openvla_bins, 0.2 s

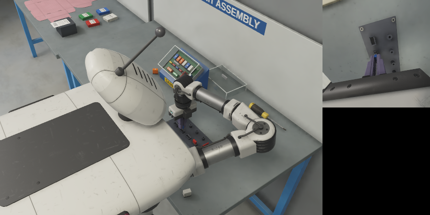R 91 76 1390, 2 74 68, 85 -37 38, 6. Base. Camera 1044, -1 -73 -68

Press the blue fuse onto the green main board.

111 102 124 128 128 128 0 128 128 128
